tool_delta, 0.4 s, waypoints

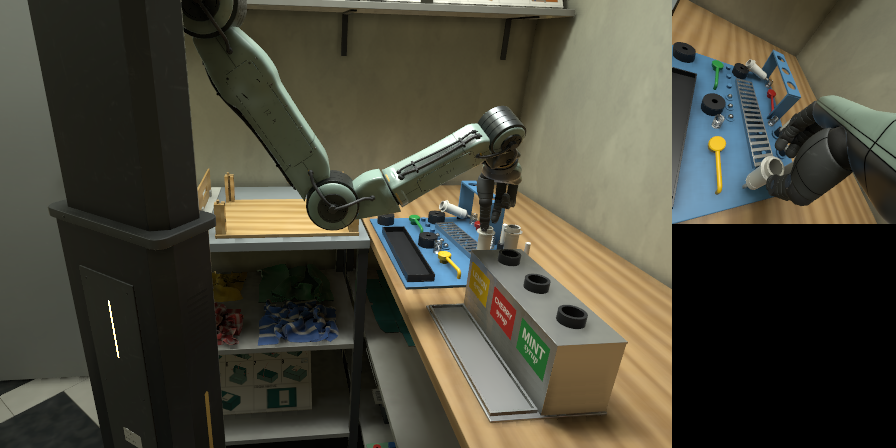R 359 373 995, 2 100 4, 48 -4 88, 36, tips 19 28 149, 30 84 150, 8 84 150, -13 48 80. Base. Camera 533, 1 37 93, 100 -3 0

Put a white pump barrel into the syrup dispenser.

R500499514499500500500t500500500i500500500m500499500r500500500 B500500499
